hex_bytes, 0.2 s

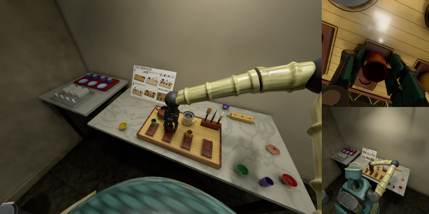R 63 567 428, 0 100 0, 95 0 -31, 47. Base. Camera 654, 0 67 74, 100 0 0

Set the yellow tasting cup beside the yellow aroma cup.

7FE7F677D800800800942800800800
